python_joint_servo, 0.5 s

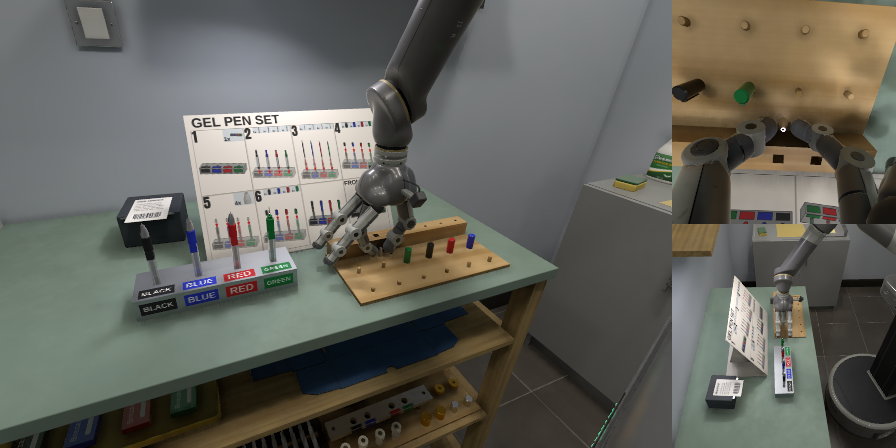R joints 38 56 15 95 -33 38 -94, 576 -252 35, 0 0 -100, 26 97 0, 14, tips 0 -20 176, 30 125 157, 0 17 178, -30 125 157. Torso joints 868. Camera 169 194 389, 69 -56 -46, -62 -79 3
arm.servo_j([0.655, 0.969, 0.265, 1.651, -0.573, 0.666, -1.640])
arm.gripper.move(0.014)
arm.move_thumb(0.000, -0.020, 0.176)
arm.move_index(0.030, 0.125, 0.157)
arm.move_middle(0.000, 0.017, 0.178)
arm.move_ring(-0.030, 0.125, 0.157)
torso.move(0.868)

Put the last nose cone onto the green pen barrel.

arm.servo_j([0.655, 0.969, 0.265, 1.652, -0.573, 0.665, -1.639])
arm.gripper.move(0.000)
arm.move_thumb(0.000, -0.015, 0.176)
arm.move_middle(0.000, 0.006, 0.175)
